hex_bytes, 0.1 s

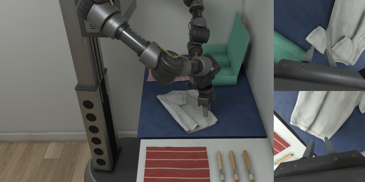R 240 1012 1228, 9 100 2, 37 -5 93, 34. L 224 1010 1472, 4 100 2, -93 4 -37, 35. Base. Camera 1093, -5 57 82, 100 9 0

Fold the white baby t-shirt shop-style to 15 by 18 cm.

7EE80E8258168108D5A9C80E7DB8147F07F57FDAF7800800800
